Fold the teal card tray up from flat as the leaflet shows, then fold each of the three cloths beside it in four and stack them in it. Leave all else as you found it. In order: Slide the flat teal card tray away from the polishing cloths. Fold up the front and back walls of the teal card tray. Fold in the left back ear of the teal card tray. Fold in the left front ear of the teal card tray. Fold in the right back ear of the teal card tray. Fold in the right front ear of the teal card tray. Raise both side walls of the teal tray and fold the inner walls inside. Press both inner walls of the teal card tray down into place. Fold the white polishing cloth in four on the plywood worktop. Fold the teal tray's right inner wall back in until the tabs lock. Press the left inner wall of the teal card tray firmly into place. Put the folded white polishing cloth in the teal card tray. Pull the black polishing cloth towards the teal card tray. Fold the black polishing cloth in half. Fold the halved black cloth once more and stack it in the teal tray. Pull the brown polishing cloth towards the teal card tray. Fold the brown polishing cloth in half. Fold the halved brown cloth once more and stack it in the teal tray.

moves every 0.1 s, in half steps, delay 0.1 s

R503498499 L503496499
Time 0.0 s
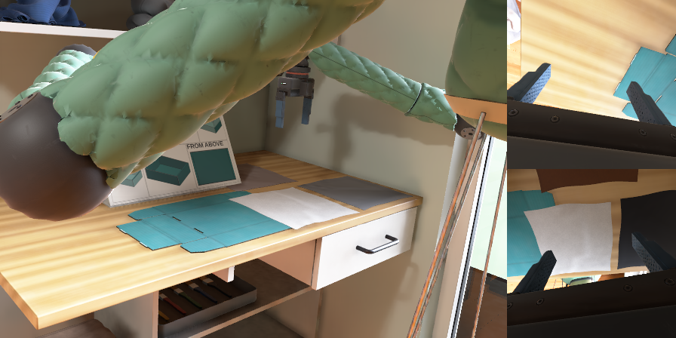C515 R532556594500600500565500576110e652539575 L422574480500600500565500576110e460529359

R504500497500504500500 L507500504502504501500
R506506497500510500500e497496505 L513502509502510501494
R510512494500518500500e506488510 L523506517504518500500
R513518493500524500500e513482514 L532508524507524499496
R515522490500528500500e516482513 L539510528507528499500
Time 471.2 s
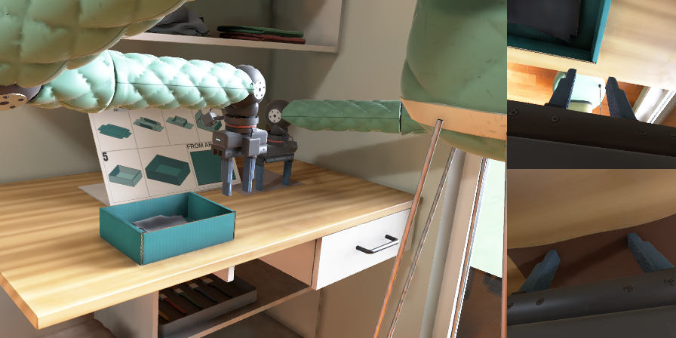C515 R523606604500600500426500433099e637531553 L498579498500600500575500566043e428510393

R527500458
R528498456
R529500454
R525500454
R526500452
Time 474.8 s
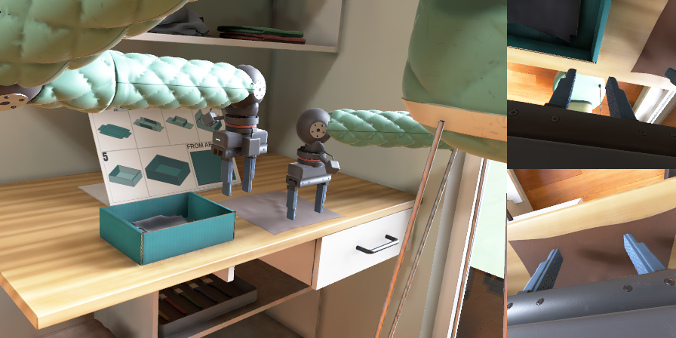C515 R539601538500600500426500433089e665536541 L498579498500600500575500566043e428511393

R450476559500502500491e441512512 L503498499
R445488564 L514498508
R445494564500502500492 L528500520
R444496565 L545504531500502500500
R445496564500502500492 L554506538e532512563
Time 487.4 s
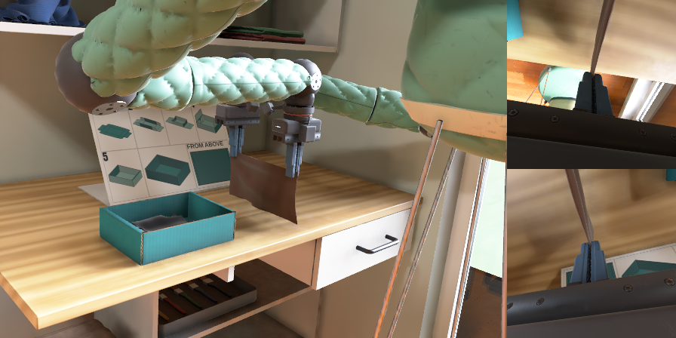C515 R493575565500600500423500437002e619535551 L528574523500600500577500563002e449515427

R474498472 L475498471
R479498475 L479500475
R484498483 L486500483
R491498491 L492498489
hold
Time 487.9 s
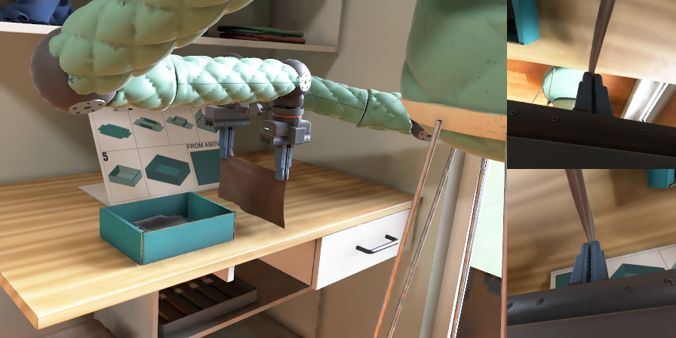C515 R488575559500600500423500437002e613537549 L522575518500600500577500564002e443514420

hold
R502496496
hold
hold
hold
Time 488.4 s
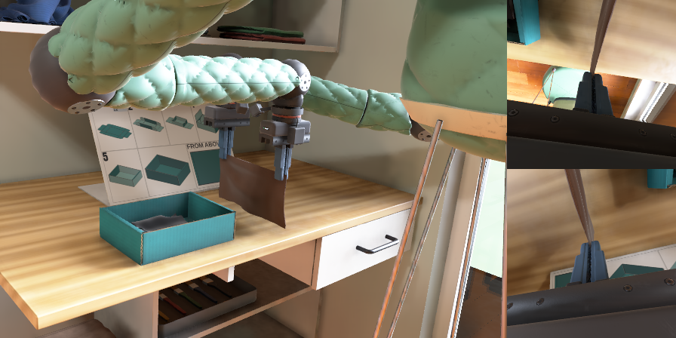C515 R488575559500600500423500437002e613537549 L522575518500600500577500564002e443514420

L502498496
hold
hold
hold
hold
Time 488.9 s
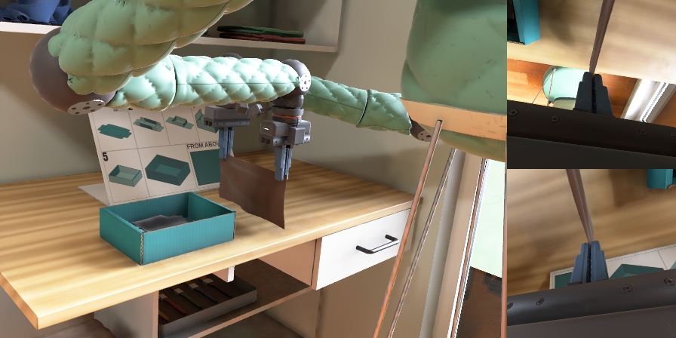C515 R488575559500600500423500437002e613537549 L522575518500600500577500564002e443514420

L500496496
hold
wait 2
R502502501 L504504500
R507510504 L507510504
R514516508e501508494 L512516507
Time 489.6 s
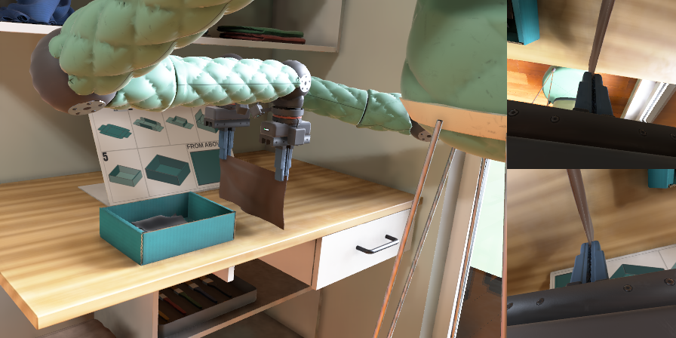C515 R488576559500600500423500437002e613537549 L522576518500600500577500564002e443514420

R517518511 L518520510
R519516515 L520518513
R522514519 L521514516
R522512519 L523512517
R520512518 L520512518
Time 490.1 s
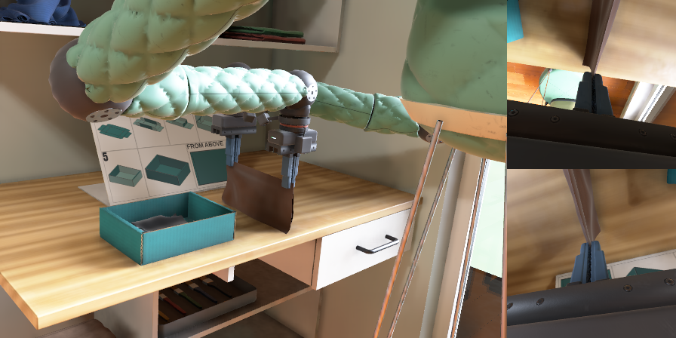C515 R493581564500600499423500437002e619538549 L527581523500600500577500564002e449518424

R519514515 L521514516
R521516516 L519516515e523504524
R519518515 L518518512
R517518514 L519518515
R518520512 L520520513
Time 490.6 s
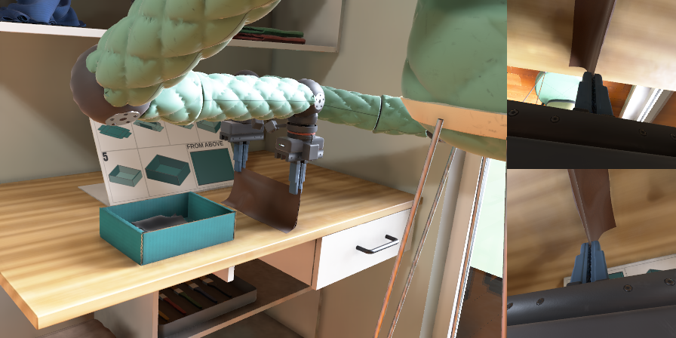C515 R498586569500600499423500437002e623537549 L532586527500600500577500564002e453519428

R517518514 L517520511
R517520514 L517520511
R517520514 L518520512
R517520514 L517520514
R516520513 L517522514
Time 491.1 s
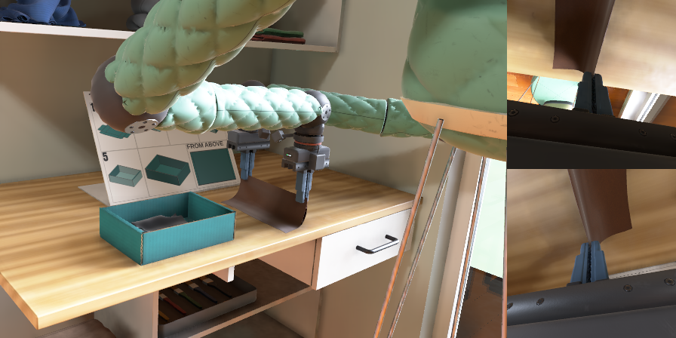C515 R503592573500600499423500437002e627537549 L537592531500600500577500564002e459522432

R516520513 L516522513
R516522513 L517522511
R516520513 L517520511
R516520513 L517518514e526504523
R517518514 L517518514
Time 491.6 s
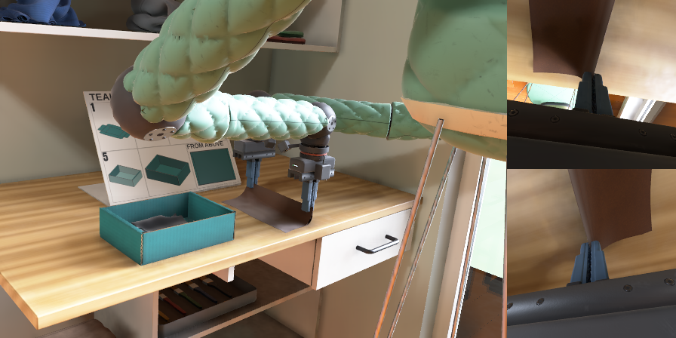C515 R507599577500600499423500437002e630537549 L541599535500600500577500563002e465525435

R519518515 L517518514
R520516518 L519516515
R521514516 L521514516
R517508511e496506495 L517510511
R510504507 L512504507
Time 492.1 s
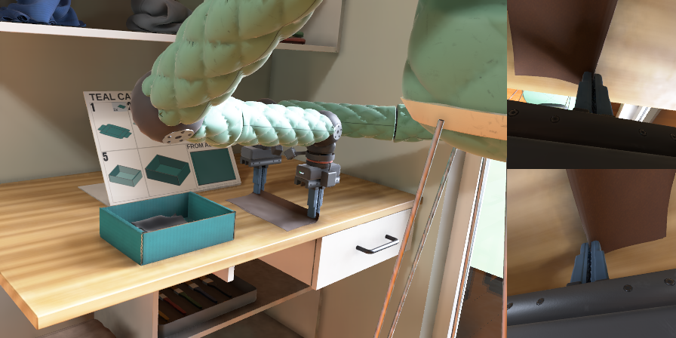C515 R512604582500600499423500437002e634537549 L546604540500600500577500563002e471526440

L506500501
R502496501503500499500
R501496498
hold
R499496497500500500522 L501498498500500500522
hold
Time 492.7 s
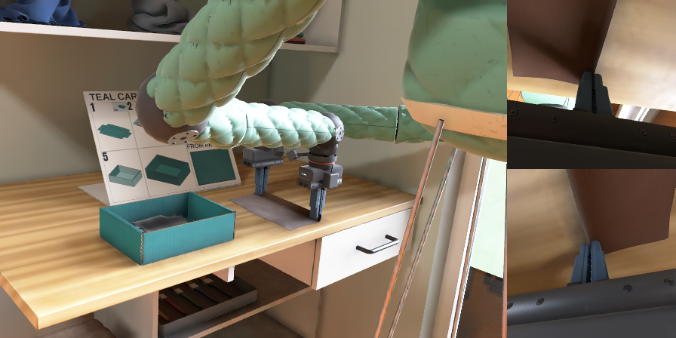C515 R513604582500600500423500436002e634537548 L547604541500600500577500564002e473527441

hold
hold
hold
hold
R503496499 L501496498
R507492504 L505492503
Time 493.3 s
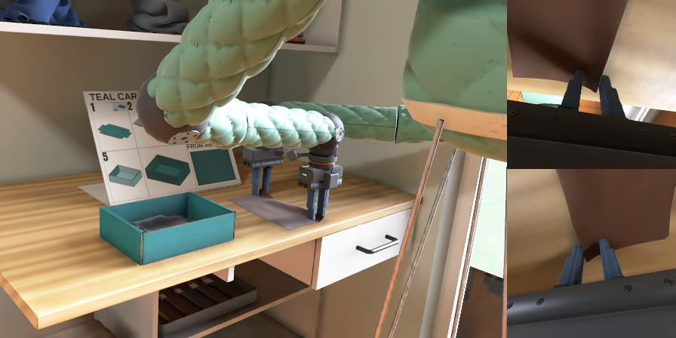C515 R513604583500600500423500436024e634537548 L547605541500600500577500563024e473527441

R512488507 L512488507
R512482507 L514482508
R511478506 L511478506
R505482503 L506482501
hold
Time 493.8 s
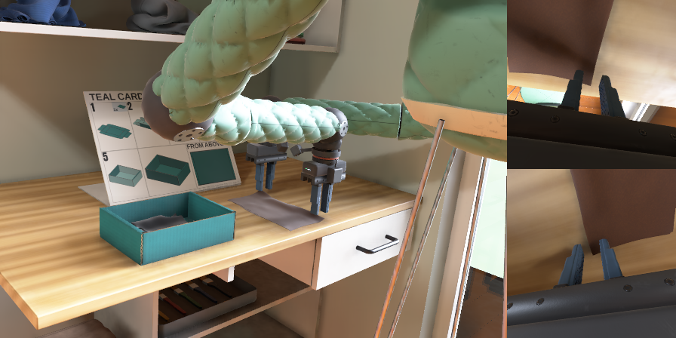C515 R515601585500600500423500436024e637536550 L549601543500600500577500564024e475526443

hold
hold
R505490496500508500500 L489490492500508500500
R509482491498518499504 L474482486500518500504
R514476487496526498500 L459476480500526500500e463472493
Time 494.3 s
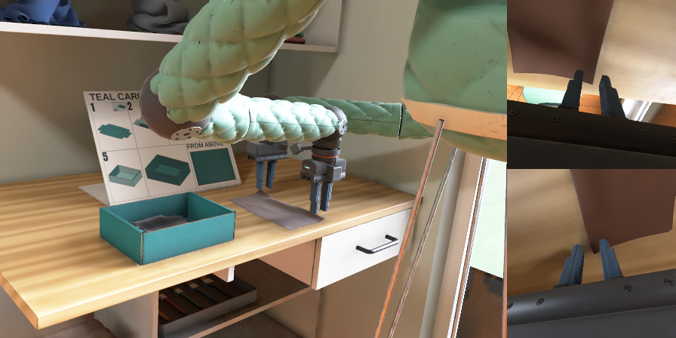C515 R516600584500600500420500440024e637535550 L548600542500600500580500560024e474526443

R517474486496532498507 L452476479500532500504
R519476485496536498500 L449478481500536500500
R520484484495536497504 L454484484500536500503
R521488482493534496500 L460488490500534500500
R522492480490534497503 L460492494500534500503
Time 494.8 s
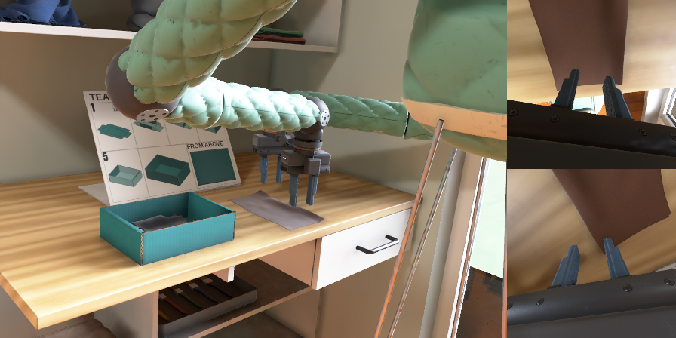C515 R520595581501600495406500466035e641537548 L536596538500600500594500534035e462518439

R520492479490536497500 L463492496500536500500
R519492478490536497503e502520480 L465492497500536500503e484474505
R517492477489534499500e502522479 L466492500500534500500e487474507
R515492476491534500503 L469492503500534500503e492478507
R515492476491534500500 L473496504500534500500e495482509
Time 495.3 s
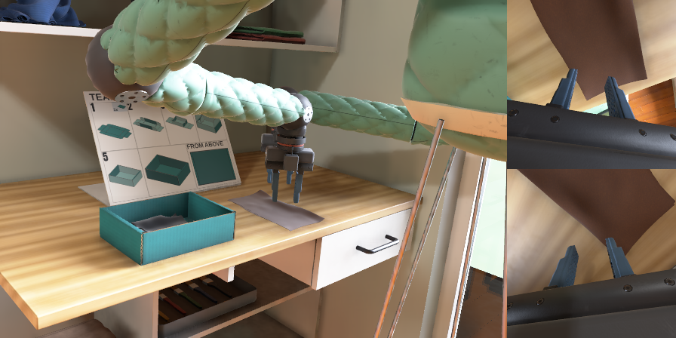C515 R525594576500599486400500498044e645540543 L526594538500600500600500502044e455512437

R515494476490534501503 L476496507500534500503
R515496476490534501500 L477496508500534500500
R514496474490534501503 L479494509500534500503
R510496473492536502500 L483496511500536500500
R508498473492536502503 L484498512500536500503
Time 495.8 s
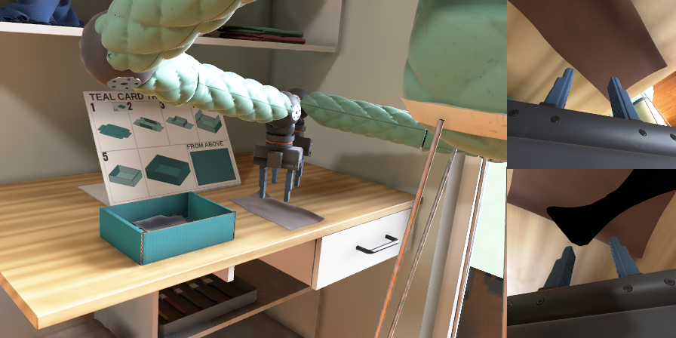C515 R529594570493597478404500530050e650545537 L520594541500600500596500470050e453507438

R507498474494534503500 L486500513500534500500
R506498476494534503503 L487500511502536501503
R504500475494536503500e505528462 L491500513502536501500e512486520
R502500476494536503500e503530461 L492500514500534500500e513488523
R500502475495536504500e503528461 L495500513500534500500e517492523
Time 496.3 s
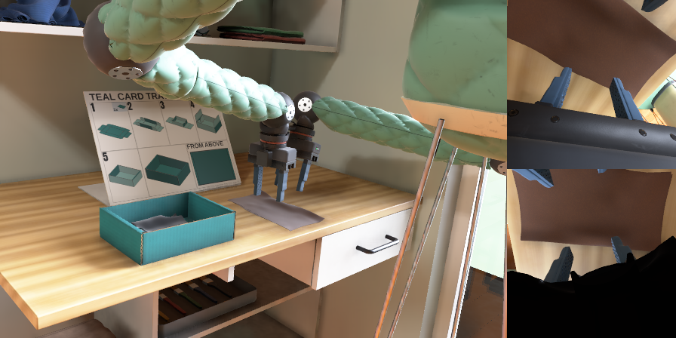C515 R530594563481595476421500562056e656552526 L516595546500600500579500438056e454502442

R501502478495534504504 L499504511500534500504e517498518
R499502481496526503500 L500502509500528500500
R499500488499518502500 L502500505500520500500
R499500493499510502500 L499498502
hold
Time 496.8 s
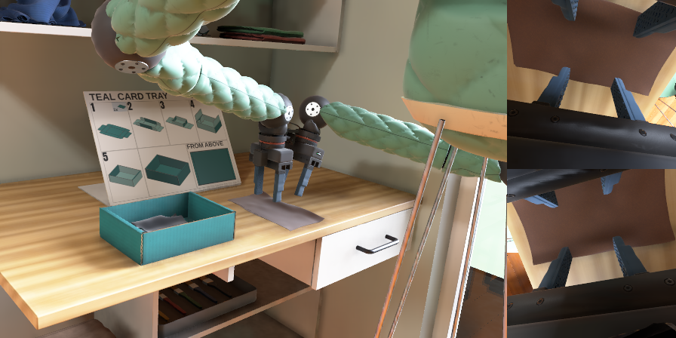C515 R530595560474594478436500577060e659556519 L516596548500600500564500423060e455501444

hold
hold
R496510498 L496510498
R494522499503498499500 L494524499503498499500
R495528497 L496530498
R497526496 L499528497
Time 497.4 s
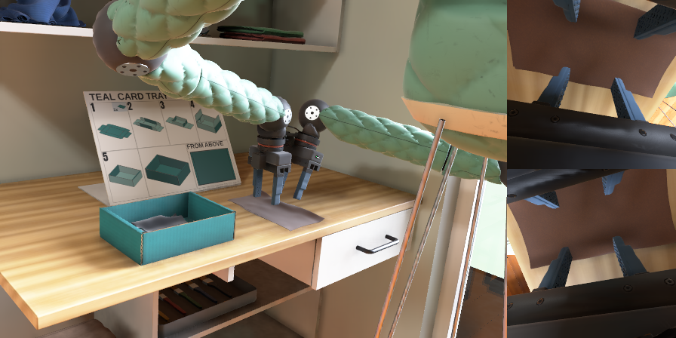C515 R529598560474594478436500577060e658557518 L515599548500600500564500423060e456502444

R499524497 L501522498500500500500
R501518498 L499516497
R501510498 L502510496
R502506496 L502506496
R501502498 L500504496
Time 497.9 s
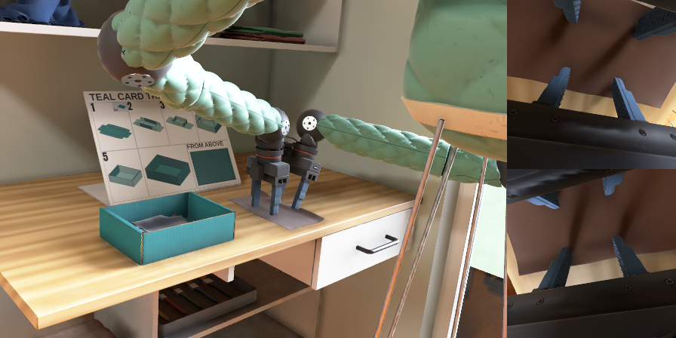C515 R529604560474594479436500576060e658558517 L515605548500600500564500424060e458506444

R501500498 L499502497
hold
R499498497
hold
hold
R501498498500500500490 L499500497500500500490
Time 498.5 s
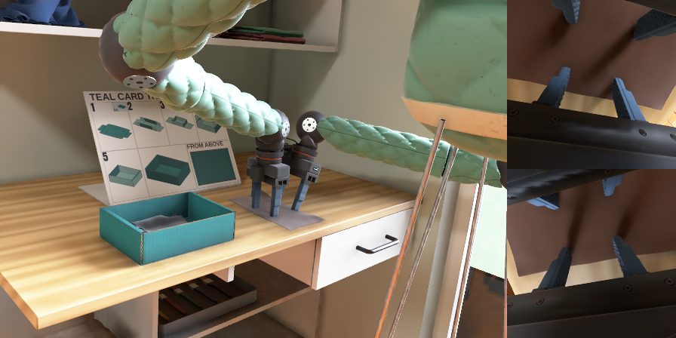C515 R529605560474594479436500577060e658558517 L515606548500600500564500423060e458506444

hold
hold
hold
R499498497500500500490 L500500496500500500490
hold
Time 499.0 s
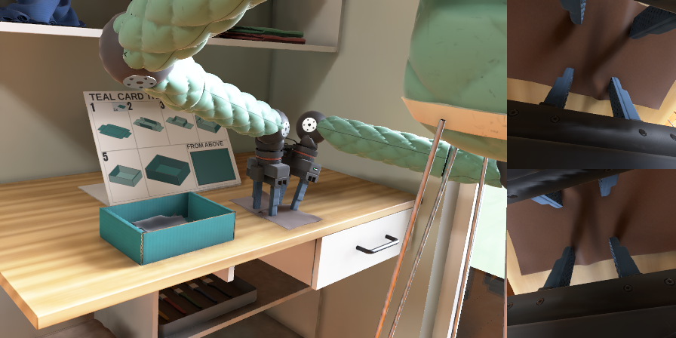C515 R529605560474594478436500576042e658558517 L515606549500600500564500423042e458506444

hold
hold
R501498498500500500490 L500500496500500500490
R501498498500500500490 L499500497500500500490
hold
hold
